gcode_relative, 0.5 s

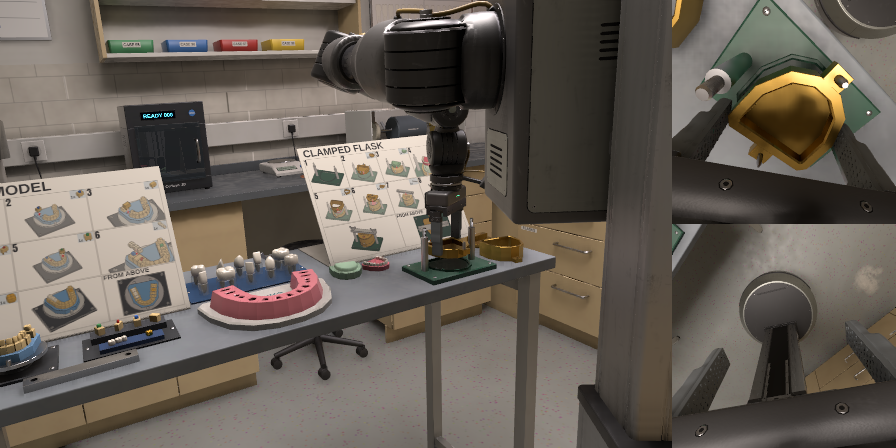R 297 -112 341, 0 0 -100, 0 -100 0, 110. L 478 193 58, 0 0 -100, -88 48 0, 94. Base. Camera -603 312 380, 96 11 -24, 10 -99 -6

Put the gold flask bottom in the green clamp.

T2 G91 G1 X-0.4 Y-0.4 Z-5.1 A0.0 B0.0 C0.0 S84.3
